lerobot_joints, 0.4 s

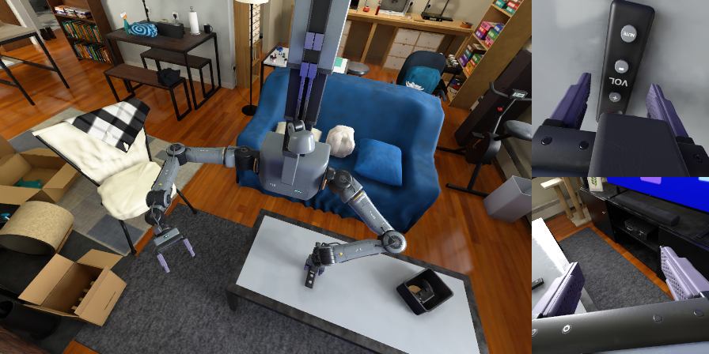R joints 92 80 -92 101 -21 32 -102, 588 -315 405, 55 78 -31, 82 -57 0, 94. L joints 63 57 -97 125 -74 -28 151, 302 248 38, 0 0 -100, -6 -100 0, 70. Torso joints 412. Base. Camera 851 68 1310, -66 -16 -74, -29 96 5
{"right_j1.pos": 92.1, "right_j2.pos": 79.8, "right_j3.pos": -92.4, "right_j4.pos": 100.8, "right_j5.pos": -21.1, "right_j6.pos": 32.2, "right_j7.pos": -101.7, "right_grip.pos": 100, "left_j1.pos": 63.4, "left_j2.pos": 56.8, "left_j3.pos": -96.5, "left_j4.pos": 124.6, "left_j5.pos": -73.7, "left_j6.pos": -28.2, "left_j7.pos": 151.2, "left_grip.pos": 74, "t1.pos": 412.2, "forward.pos": 0.0, "left.pos": 0.0, "turn_left.pos": 0.0}

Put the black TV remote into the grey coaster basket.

{"right_j1.pos": 92.1, "right_j2.pos": 79.8, "right_j3.pos": -92.4, "right_j4.pos": 100.8, "right_j5.pos": -21.1, "right_j6.pos": 32.2, "right_j7.pos": -101.7, "right_grip.pos": 100, "left_j1.pos": 60.5, "left_j2.pos": 56.0, "left_j3.pos": -97.3, "left_j4.pos": 121.1, "left_j5.pos": -69.8, "left_j6.pos": -30.3, "left_j7.pos": 147.2, "left_grip.pos": 74, "t1.pos": 412.2, "forward.pos": -0.1, "left.pos": 0.0, "turn_left.pos": 0.0}
